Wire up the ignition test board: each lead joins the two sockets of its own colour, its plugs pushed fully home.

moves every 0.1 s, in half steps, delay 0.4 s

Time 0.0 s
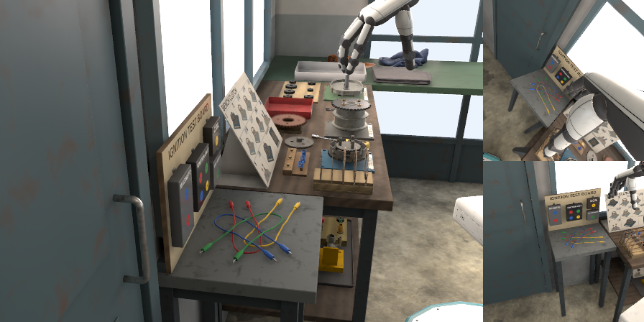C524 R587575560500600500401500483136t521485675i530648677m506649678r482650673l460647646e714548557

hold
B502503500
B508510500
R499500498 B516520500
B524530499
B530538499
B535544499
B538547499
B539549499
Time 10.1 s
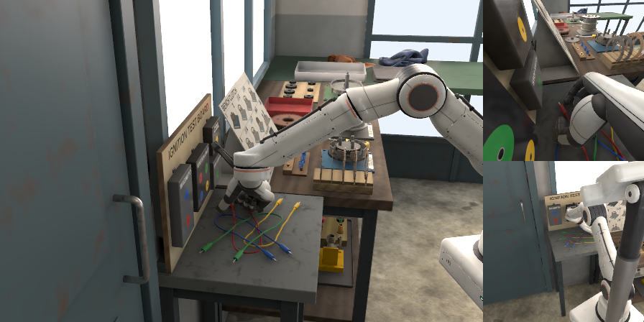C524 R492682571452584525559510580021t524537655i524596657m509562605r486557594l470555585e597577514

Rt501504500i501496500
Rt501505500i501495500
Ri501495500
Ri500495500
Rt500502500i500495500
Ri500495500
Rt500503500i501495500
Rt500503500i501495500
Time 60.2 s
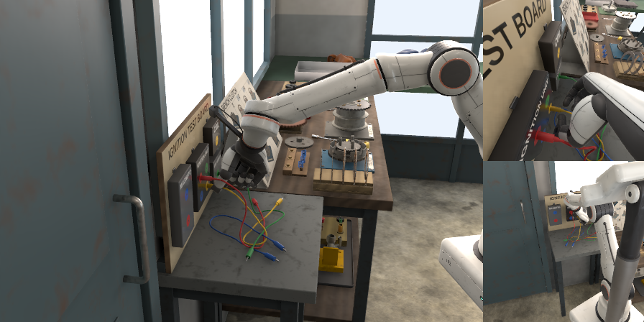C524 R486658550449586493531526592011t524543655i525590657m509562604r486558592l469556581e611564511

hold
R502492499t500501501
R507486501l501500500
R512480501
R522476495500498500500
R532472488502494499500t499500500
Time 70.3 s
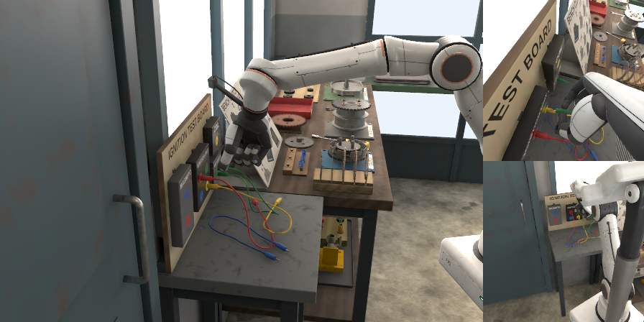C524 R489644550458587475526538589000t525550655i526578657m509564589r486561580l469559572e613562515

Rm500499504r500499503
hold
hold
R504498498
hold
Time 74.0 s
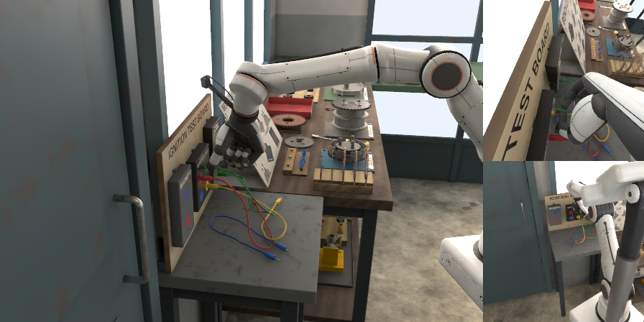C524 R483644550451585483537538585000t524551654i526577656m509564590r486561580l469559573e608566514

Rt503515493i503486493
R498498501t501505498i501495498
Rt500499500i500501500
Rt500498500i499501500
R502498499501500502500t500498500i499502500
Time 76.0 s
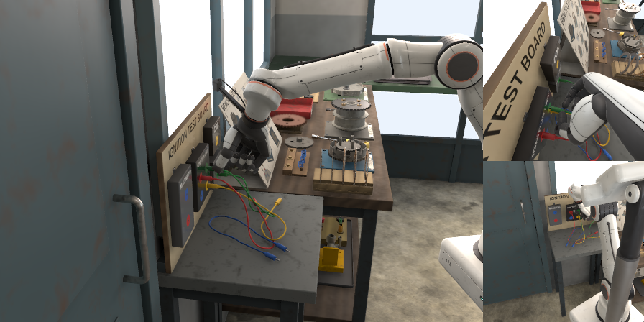C524 R486645549447583483530537588000t524551654i526583656m509561604r486557593l470556584e615561513

Rt501507497i501494496m500500499r500500498l500500499
Rt502515493i503488492m500500496r500500496l501500496
Rt503522490i504483488m500500495r500500496
Ri503484490m500500495r500500496l501501496
Rm501500495r500500496l501501496
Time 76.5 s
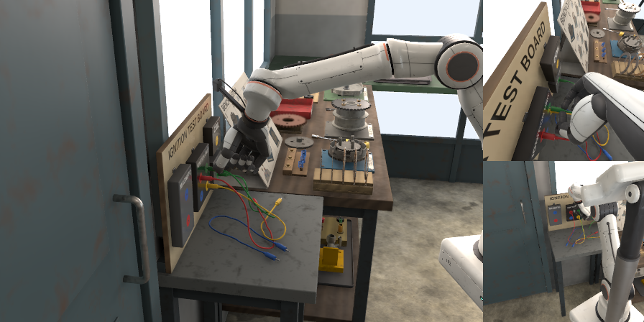C524 R486645549447583483530537588000t524551654i526578657m508561605r486557594l470556584e615561513

Ri503484491m500500496r500500496
R501496502m500500496r500501496l500501497
R499496503m500500496r500501496l500501497
R492494502i502483490m500500496r500501496l500501497
R488494502t503520490i502482490m500500496r499501496l500501497
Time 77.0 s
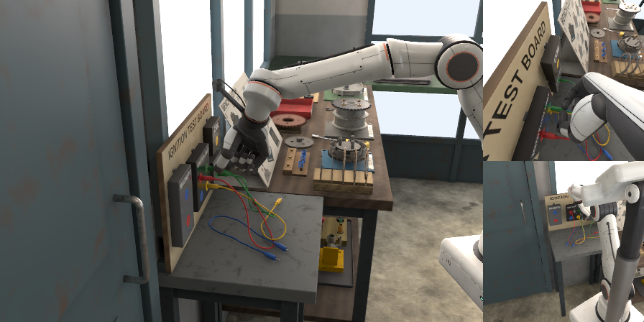C524 R486645549447583483530537588000t524554654i527576655m509561599r486557588l470557579e615561513

R485494501
R487494500m500502498r499502498l500501498
R486496498
R482496500
R482496500m500501499r500502499
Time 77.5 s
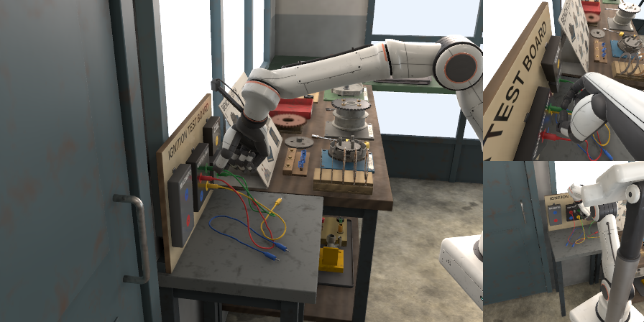C524 R485645550447583483530537588000t523555654i528576656m509562592r486558582l470558574e614562513

R484494499
hold
hold
R493496499t505517491i503483491
R502498499t505513493i502487493m500500499r499501499l500501499
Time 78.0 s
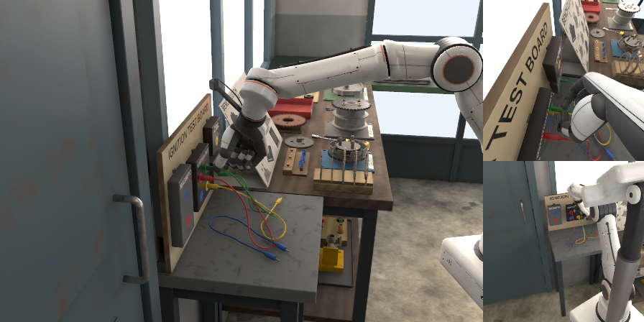C524 R485645550447583483531537587000t521556654i527576656m509564590r486560580l469559572e613563513

R506498499t504509496i501490496
R507498496t503507496i501493497
R505498497t503506497i501494498
Rt502505497i501495498l501499500
Rt502504498i501496499m500500501l501499501
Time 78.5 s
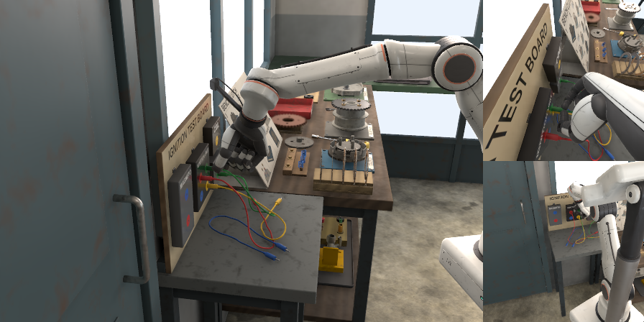C524 R485645550446583483531537588000t522556655i526576656m509564589r486561580l469559572e614562513

Ri501497499m500500502r500499502l501499502
Ri500497499m500500503
Rt501501498i499500499m500499506r500498503l501498504
Rt501496500i499507500m500500506r501496505l501499505
Rt501492501i499510500m500496510r500498507l501497509
Rt501492501i499510500m500499510
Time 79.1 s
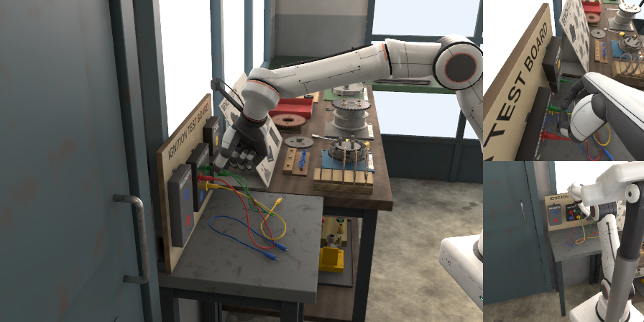C524 R485645549447583483530537588000t523554655i527576657m509564589r485561580l469559572e614562513

Rt500495499r500500504l501499505
Rt500498499m500500503r500500503l501500503
Rm500500502r500500503
Ri500499500r500500503
R503496501r500500503
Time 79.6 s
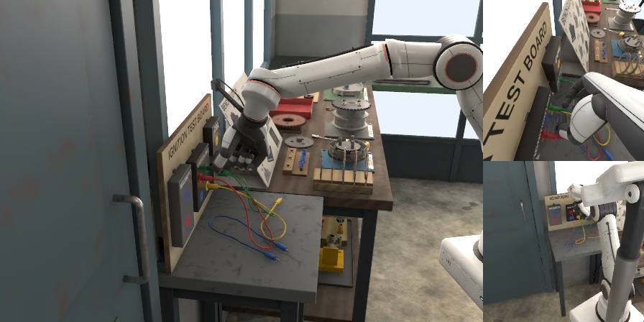C524 R486645549447583483530537588005t525547656i525586657m509561601r486557588l469556581e614562513

R503494501
R506488503
R513482502
R523480497500496500500
R530482493500492500500
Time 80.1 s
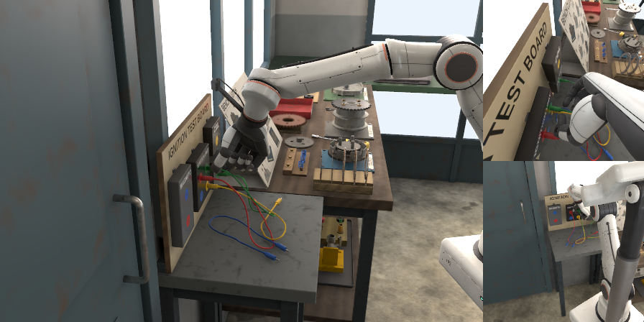C524 R486645549447583483530537588008t525545655i525588657m509561605r486557593l470556584e614562513

R531486491501484502500
R530490489503474501500
R532494488503468501500
R530496489504466503500
R529496487502464504500
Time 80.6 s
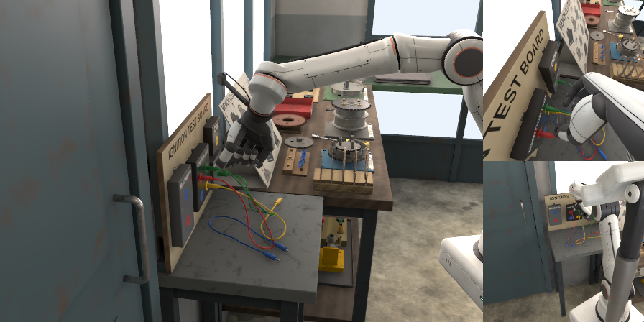C524 R490641549447583482528537589008t525545655i525588657m509561605r486557594l470556584e619558513

R528498485502464504500
R527500486504464503500
R524502485502464504500
R524502485502464504500
R522502486502464504500
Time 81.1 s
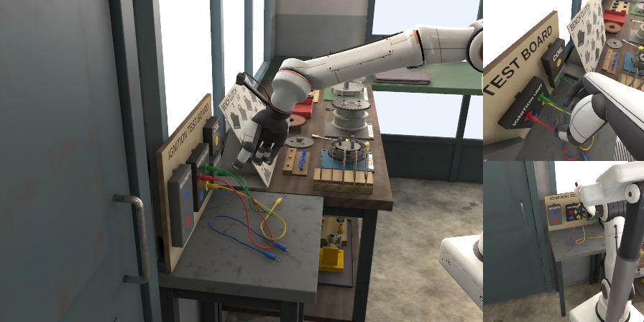C524 R498640545453582469499535594008t525545655i525588657m509561605r486557594l470556584e631552512

R521504484502464504500
R522506486501464506500
R520506487501464506500
R520506487501464506500
R519506484501464506500
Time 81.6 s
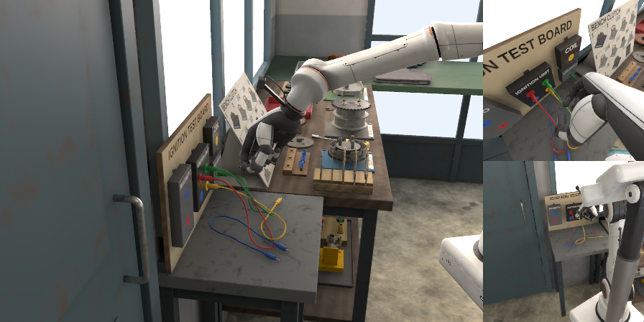C524 R504640540463582456466532589008t525545655i525588657m509561605r486557594l470556584e639550512

R519508484501466506500
R519508484502464508500
R518510486502464508500
R518510486502464508500
R517512485502464508500
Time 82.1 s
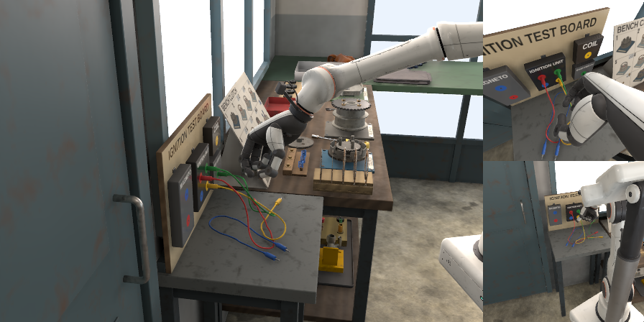C524 R510642536475581447437528572008t525545655i525588657m509561605r486557594l470556584e642549514

R517512485502464508500
R517512485502464508500
R517512485500464509500
R517514485500464509500
R516516487501466511500
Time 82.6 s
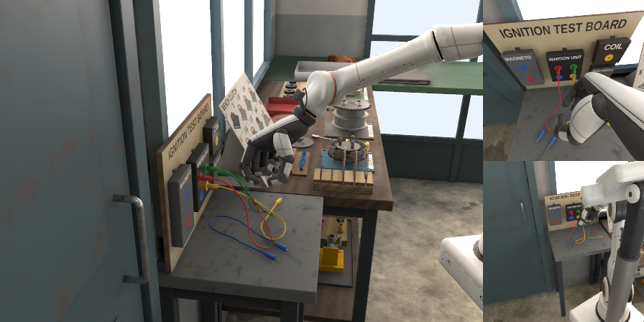C524 R515646531488582444414520547008t525545655i525588657m509561605r486557594l470556584e641550516

R515516485501466511500
R514518484503466510500
R515518485503466510500
R515520485501464511500
R515520485501466511500
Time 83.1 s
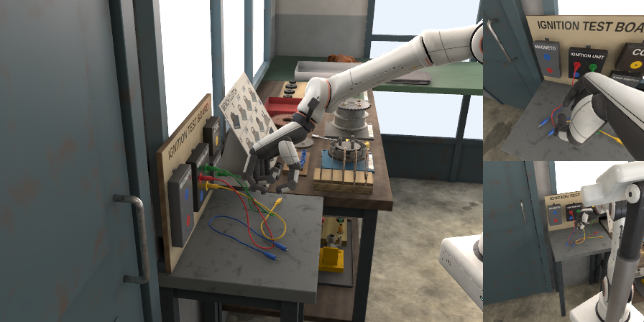C524 R520650527500583444402511516008t525545655i525588657m509561605r486557594l470556584e637551520

R515522485501466511500
R515524485501466511500
R513526486501466511500
R513528486502466512500
R513532486502466512500
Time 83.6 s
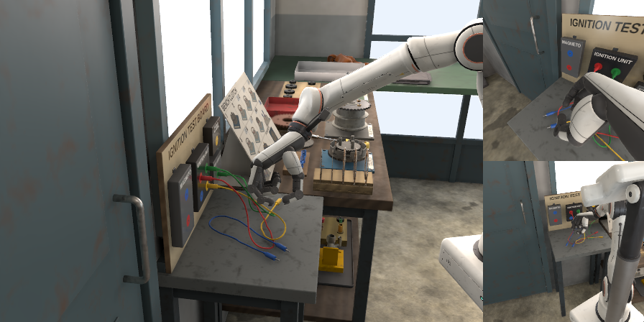C524 R524655523510585448401501483008t525545655i525588657m509561605r486557594l470556584e630555524

R511534487501468511500
R509534491501472511500
R508530494500478509500
R506524495500486504500
R504520498498492501500
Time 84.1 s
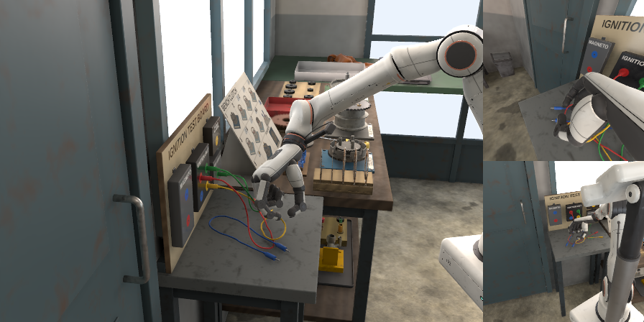C524 R528663520516587454413491452008t525545655i525588657m509561605r486557594l470556584e623559528

R502510499500498500500
R502502499
hold
hold
hold
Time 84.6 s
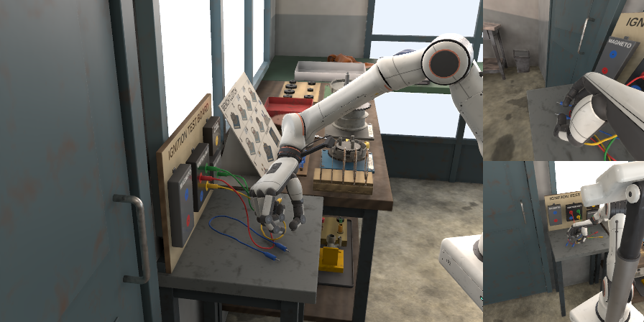C524 R529671518519589458424486437008t525545655i525588657m509561605r486557594l470556584e616564530

R494506497
R486516491
R483524489
R484526490
R491528496
R496526500
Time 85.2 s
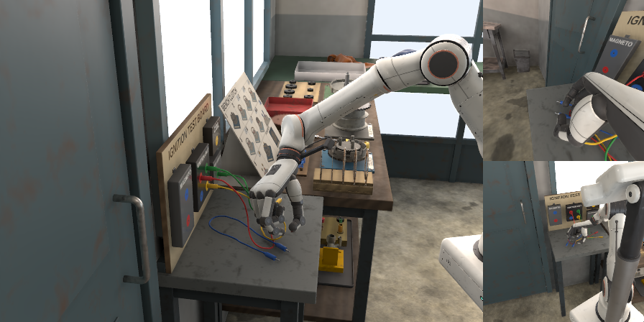C524 R529672518519589458424486437008t525545655i525588657m509561605r486557594l470556584e616565530

R497518504499500503500
R497510506
R498506505
R501506502
Rt499500500
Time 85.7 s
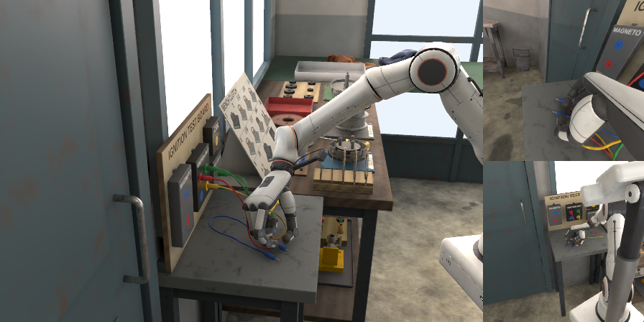C524 R525680516519589458424487437008t525545655i525588657m509561605r486557594l470556584e610569531

R502504499
Rt498500501
Rt497499501
Rt497501501i500497500
Rt498504501i500495500
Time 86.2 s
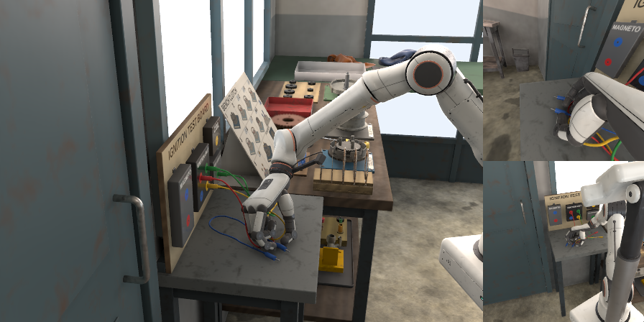C524 R524682517518589458424486437007t526546654i525588657m509561605r486557594l470556584e609570532

hold
Ri501495500
Rt499502501i501495500
Ri501495500
Rt498503500i500495500
Rt498503500i500495500
Rt499500500i500498499
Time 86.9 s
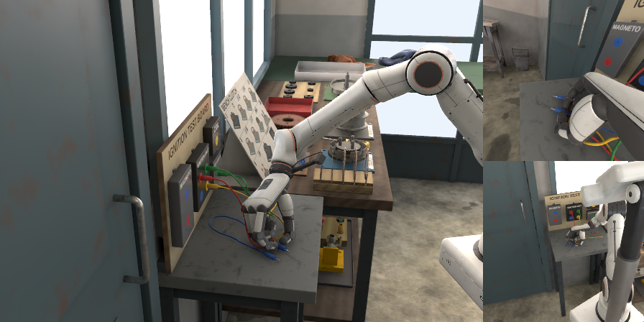C524 R524682517518589458424486437000t526550654i526582657m509561605r486557594l470556584e609570532

Rt499503499i501496498m500501499r500500498l500500499
Rt499505498i501494497m500500495r500500496l500500496
Ri501494497r500500496l501500496
Rt500506498i501493497m500500495r500500496l501501496
Rm500500495r500500496l501501496
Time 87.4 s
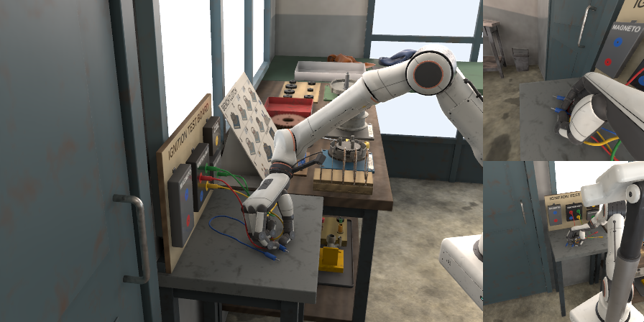C524 R524682517518589458424486437000t526551654i526578657m509561605r486557594l470556584e609570532

Rr500501496
R504504498501500497500m500500496r500501496l500501497
R502504499507500492500m500500496r500501496l500501497
R502504499512500485500
R502496499510500488500m500500496r499501496l500501497
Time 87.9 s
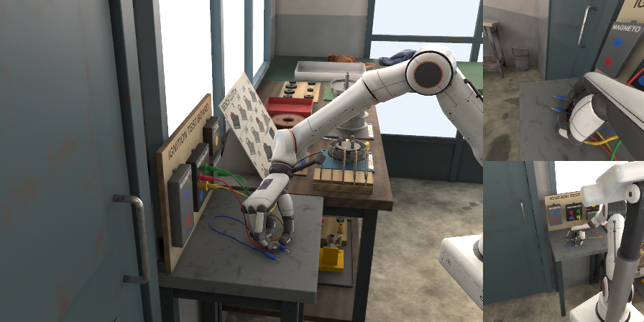C524 R524682517518589458424486437000t526551654i526577657m509562597r486557587l470557578e609570532

R502486499
R502470499i501494497m500501497r499502497l500501498
R500458500500502500500t500504498i501496498m500502499r500502499
R496450502501512497500m500501501r500501501l501500501
R495450503500524496500m500500503r500500503l501499502
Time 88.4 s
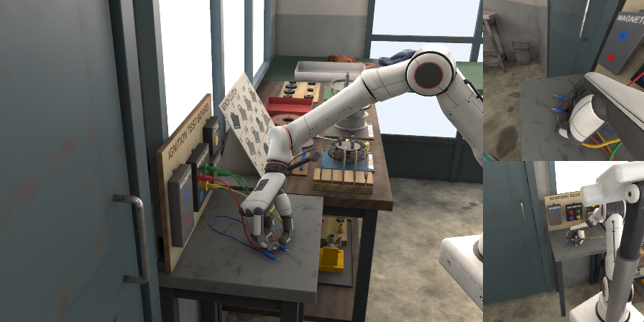C524 R524682517526590464423496436000t525551655i526577657m510562592r486558582l469558574e609570531

R495454503500532496500m499499504l501499503
R492456502500534496500t500505498m500500502l501499501
R490458503500536496500i501495497m500501500r500501499
R490464503500536496500t500506498i501494497m500501498r500501498l500501498
R492468502500536496500m500501497r500501497l500501498
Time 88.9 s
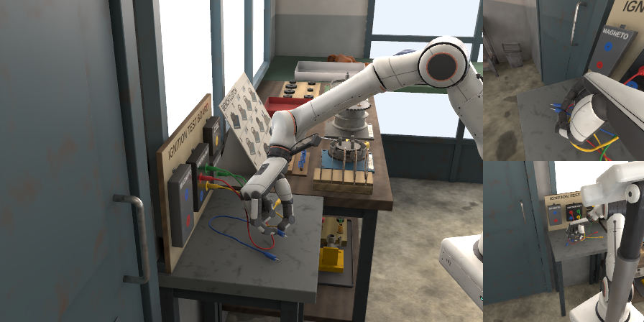C524 R523670518523589461415498447000t525551655i526577657m510563592r486560582l469558574e614565528

R491470500500536496500t500507497i501493497l500501498
R489472501500536496500m500500498
R490476503500536496500i501493496r499501499
R490478503500536496500
R489478501500536496500
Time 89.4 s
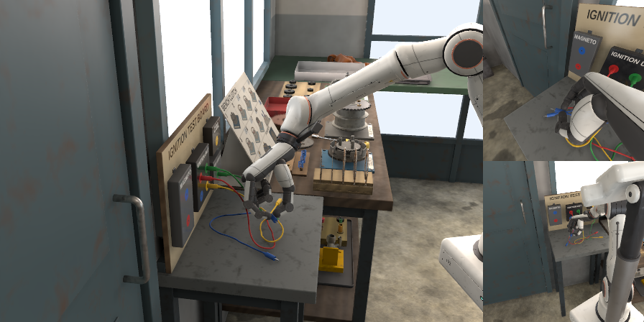C524 R519660518512588454402503479000t525551655i526577657m509564591r486560581l469559574e625557523

R489482501500536496500
R488484502500536496500
R488486502502536495500
R488486504502536495500
R490488503502536495500
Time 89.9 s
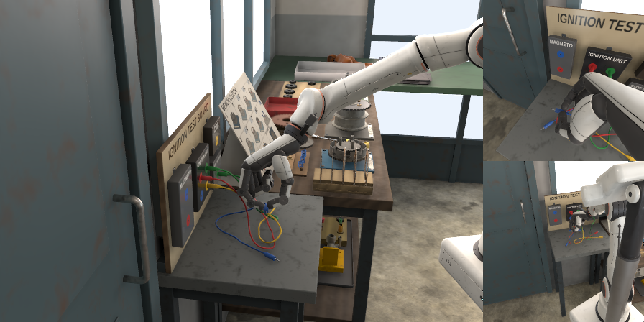C524 R515654519500587450401508514000t525551655i526577657m509564589r485561580l469559573e634552518

R488490504501536493500
R488492502499536494500
R486494503500536496500
R487496505502534495500
R487498505502534495500
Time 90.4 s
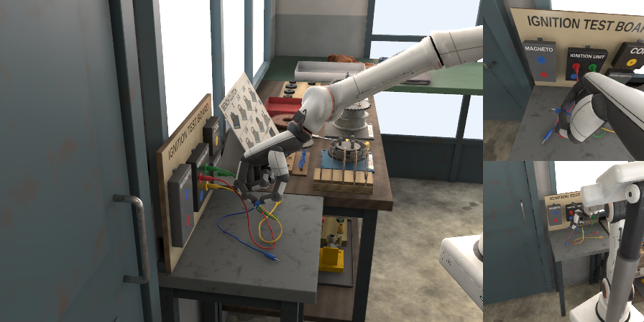C524 R511651520488587452412513546000t525551655i526577657m509564589r485561580l469559573e640550513

R487500505501536493500
R485500506501536493500
R484500508502538495500
R484502508502538495500
R484504508500538496500
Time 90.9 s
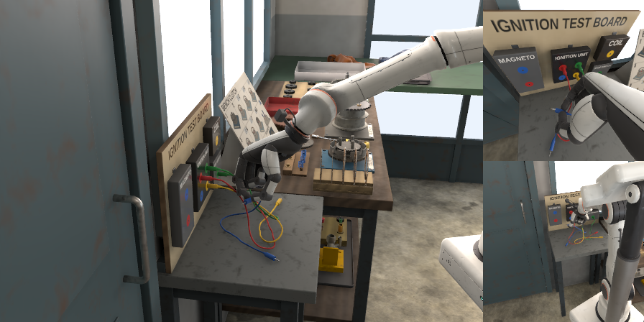C524 R506650521477587457433518572000t525551655i526577657m509564589r485561580l469559573e640549510

R482506509499538494500
R482506509501538493500
R483508511501536493500
R481510512499536494500
R479512516499538494500
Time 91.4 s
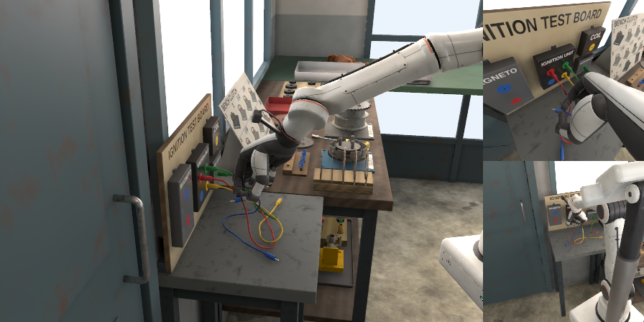C524 R500651524468588466463521591000t525551655i526577657m509564589r485561580l469559573e635551508

R477512516500536496500
R476512519500536496500
R477510521500530496500
R478508523500524496500
R482504523499516498500
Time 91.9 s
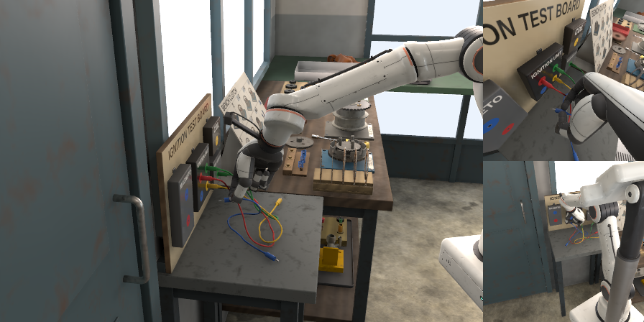C524 R494654528463590478498523597000t525551655i526577657m509564589r485561580l469559573e623556507

R484502522
R491498514
R497498506
hold
hold
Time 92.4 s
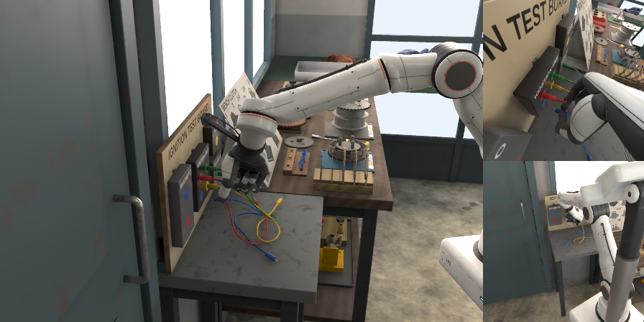C524 R488656534462592486521523595000t525551655i526577657m509564589r485561580l469559573e610564507

R502498499
hold
R496498500502502504500
R489498501503506510500
R489498501503506510500
R489498501
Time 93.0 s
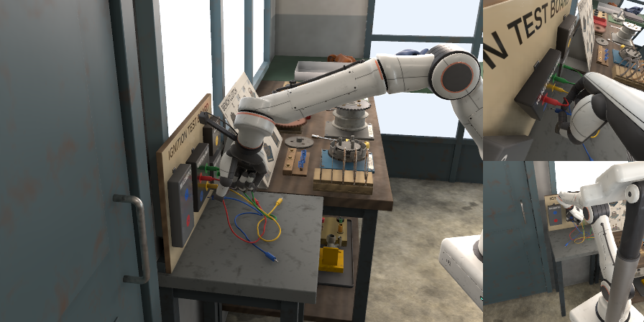C524 R487656535462591486521523595000t525551655i526577657m509564589r485561580l469559573e609565507

R490498503500498500500
R492498502
R495496503
R496496500
hold
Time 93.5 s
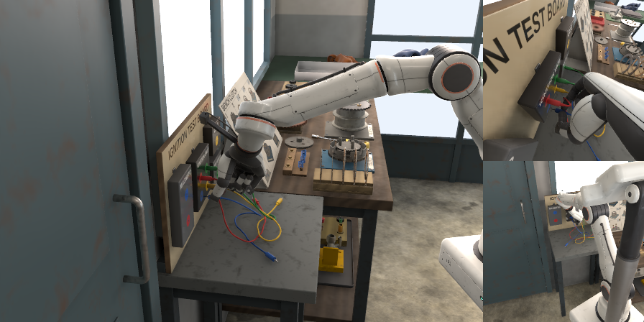C524 R484656535456589489524523594000t525551655i526577657m509564589r485561580l469559573e609565507

R497496499
hold
hold
R500494500501498497500
R500494500502498495500t501512494i502488493m500500501r500500501l501500501
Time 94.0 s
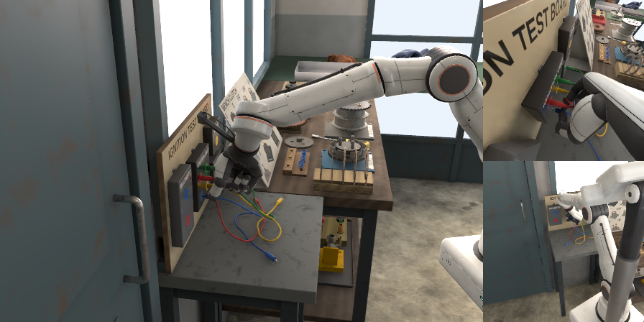C524 R483657536456589489523524594000t524551655i526577657m509564589r485561580l469559573e608566507

Rt503519490i504482489
Rt503521489i504480488l501500500
R496496500501498497500r500500499
R491496500t503521489m500500499l500500499
R489496501i504480487
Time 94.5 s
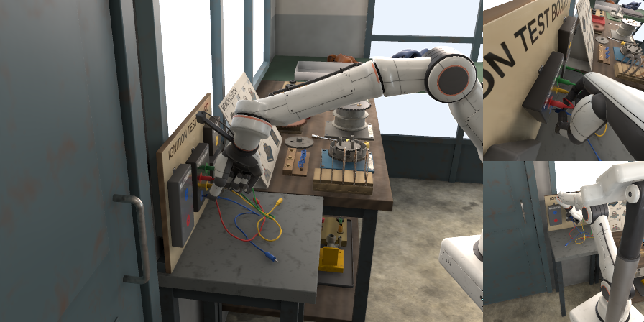C524 R483656536457590489524523594000t524552655i526577657m509564590r485561580l469559573e607567507

R489494501t503521489r500501499
hold
hold
hold
Rt503519490i504482488m500500501r500500501
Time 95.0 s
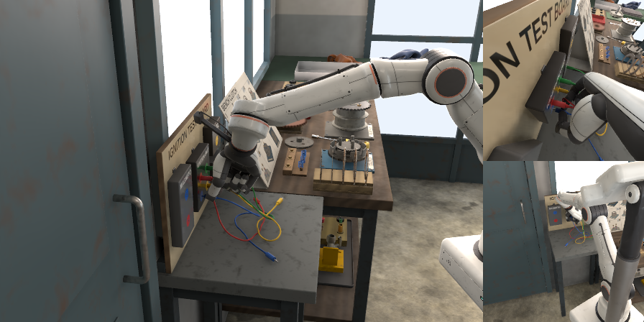C524 R482657536457590488524524594000t524552655i526577658m509564589r486561580l469559573e606568507

R500494500t502510494i502492493m500497505r500498506l500500503
Rt500501499i500503498m500500508r500495508l501498506
R502496499503498496500t500497500i499507499m500499509r500498507l501497510
R505500497503502501500t500496500i499507500m499500508
R512504496505508506500i499506501m499500504r500500503l501499505
R514506497506510508500m500500504r500500503
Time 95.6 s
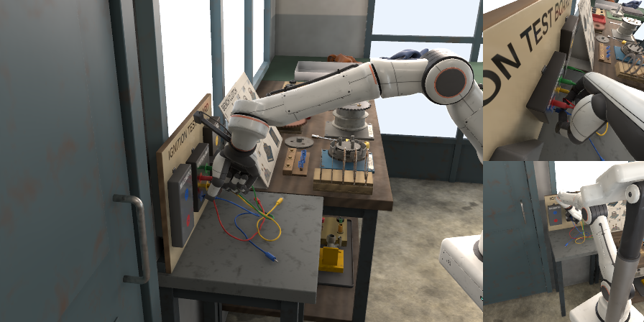C524 R481656536457589488524524594000t524552655i526577657m509563591r486561581l468559573e606568507

R515508494505510509500m500500503r500500503l501500502
R510506497503508505500m500500503r500500503l501499501
R504500500m500500503
Ri500499500r500499502
hold
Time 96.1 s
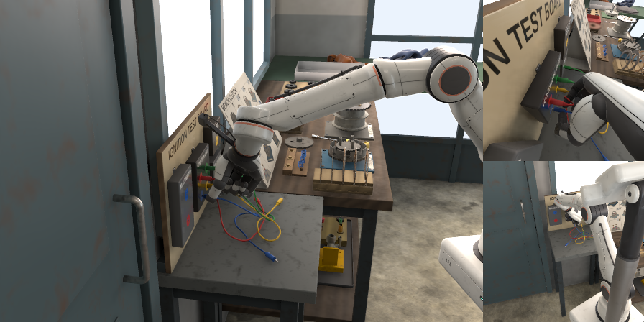C524 R483657535452587493528523593004t524549654i525586657m509562601r486558590l470556583e608566506

Rt500502500i500497499
Rt500504501i501495500
Ri501495500
Rt500503500i501495500
Rt500499500i500495500
Ri500495500
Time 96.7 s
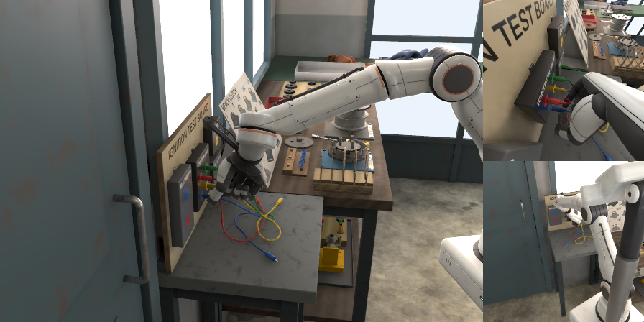C524 R484658535450586496531522592004t524549654i525586657m509561605r486557593l470555585e609566505

Rt500502498i500497498
Rt501509496i501493495m500500496r500501497l500501497
Rt501511496i502491495m500499495r500500496l501500496
Rt501510496r500500496l501501496
Rm500500495r500500496l501501496
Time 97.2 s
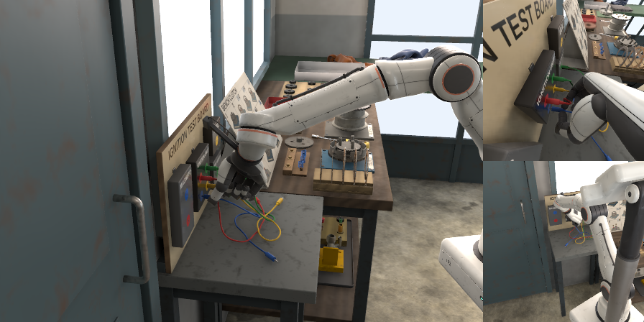C524 R484658535450586496531522592000t524551655i526579657m509562605r486557594l470555585e609566505

Rt501510496m500500495r500500496l501501496
R498496501i501491495r500501496
R494496501t502511495m500500496r500501496l500501497
R489496501t502512494i502489494m500500496r499501496l500501497
R487496500t503514493i503487493m500500496r499501496l500501497
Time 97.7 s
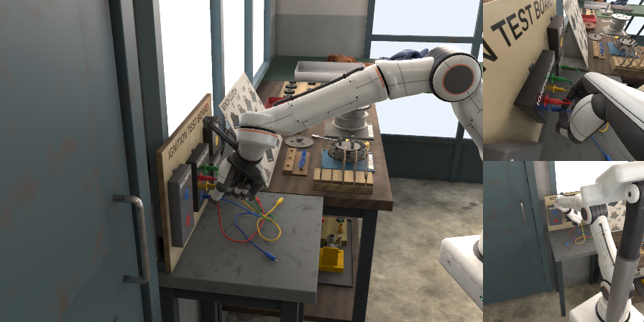C524 R484658535450586496531522592000t524553654i526578656m509561600r486557589l470556580e609566505

R485496501t503515492i503485492m500501496r499501497l500501497
R487498500t503517491i503484491r500502498
R485498501t504519490i503482490m500502498r500502498l500501498
Rt504519490m500502498l500501499
R485496501r499502499
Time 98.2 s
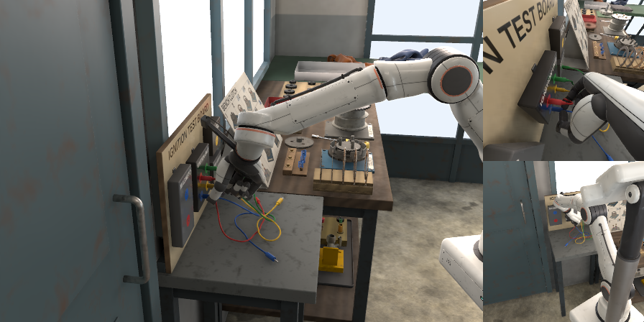C524 R482658535450586496531522592000t524554654i526578656m509561593r486558582l470558575e607567505

hold
hold
R496498500t504515493i503485493r500501499
R504498498t503511495i502489495
R506498499t502508496i501492497
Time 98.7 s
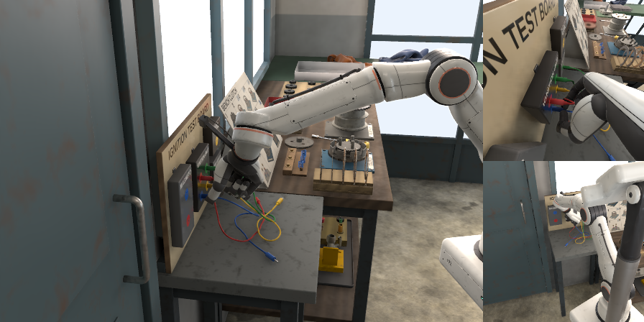C524 R482658535450586496532523592000t523555654i526578655m509564589r486561580l469559572e606567505

R506498499t501506497i500493498
Rt501505497i501495498
Rt501504498i501496498
Ri501496498m500500501r500500501l501500501
Rt501503499m500499503r500499502l501499502
